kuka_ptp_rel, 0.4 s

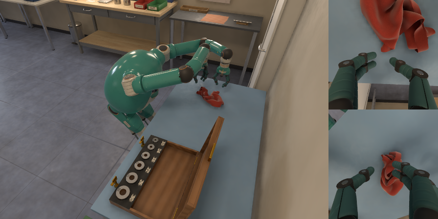R joints 141 22 -78 81 110 -91 33, 419 143 124, -2 1 -100, 54 84 0, 40, tips 0 -29 145, 12 28 147, -12 28 147. L joints 114 67 -63 93 -83 101 -128, 559 206 86, 0 -1 -100, -100 2 0, 29, tips 0 23 144, 12 -23 145, -12 -23 145. Torso joints 324. Base. Camera 651 -1062 931, -29 68 -67, 92 39 0

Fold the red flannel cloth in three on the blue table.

R: PTP_REL {A1 -1.20, A2 -9.35, A3 -1.20, A4 -11.62, A5 -2.65, A6 1.02, A7 -3.19}
R: GRIP(40.2)
L: PTP_REL {A1 -0.01, A2 0.10, A3 0.04, A4 0.12, A5 0.04, A6 0.02, A7 0.03}
L: GRIP(29.6)
L: SET_thumb({thumb_x 0.0, thumb_y 10.4, thumb_z 3.5})
L: SET_index({index_x 0.0, index_y -7.3, index_z 1.9})
L: SET_middle({middle_x 0.0, middle_y -6.0, middle_z 1.9})
